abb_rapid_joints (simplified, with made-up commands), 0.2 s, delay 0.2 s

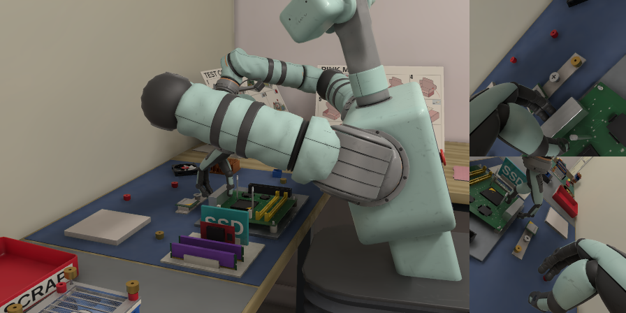R joints 66 90 -31 106 144 -85 -11, 508 -281 130, 0 0 -100, 34 94 0, 25, tips 12 20 104, 20 58 106, 5 58 106. L joints 122 31 -87 110 107 -94 133, 439 -72 46, -24 0 -97, -97 7 24, 34, tips 12 -16 105, 20 -63 106, 6 -62 105. Torso joints 115. Base. Camera 82 979 449, 28 -92 -27, -96 -29 0
T_ROB_R: MoveAbsJ [66.4,90.2,-31.2,106.3,144.1,-85.3,-11.0], v10, fine, tool0;
T_ROB_R: g_MoveTo 25.3;
T_ROB_R: Set_thumb [12.3,20.0,104.2];
T_ROB_R: Set_index [20.3,57.9,105.7];
T_ROB_R: Set_middle [5.4,58.0,105.7];
T_ROB_L: MoveAbsJ [122.0,30.9,-87.1,110.3,107.0,-94.2,132.5], v10, fine, tool0;
T_ROB_L: g_MoveTo 34.1;
T_ROB_L: Set_thumb [12.5,-15.7,104.6];
T_ROB_L: Set_index [20.1,-62.6,105.6];
T_ROB_L: Set_middle [5.7,-62.2,104.9];
Set_torso [115.3];
Set_base [0.0,0.0,0.0];

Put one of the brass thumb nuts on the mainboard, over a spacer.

T_ROB_R: MoveAbsJ [66.4,89.9,-31.4,106.2,143.8,-85.3,-10.9], v10, fine, tool0;
T_ROB_R: g_MoveTo 25.6;
T_ROB_R: Set_thumb [12.3,20.0,104.1];
T_ROB_R: Set_index [20.3,58.4,105.7];
T_ROB_R: Set_middle [5.4,57.2,105.7];
T_ROB_L: MoveAbsJ [121.4,39.8,-83.2,115.2,107.2,-94.5,124.6], v200, fine, tool0;
T_ROB_L: Set_thumb [12.5,-15.8,104.6];
T_ROB_L: Set_index [20.1,-62.7,105.6];
T_ROB_L: Set_middle [5.7,-62.3,104.9];
Set_torso [116.3];
Set_base [-0.1,0.1,0.0];
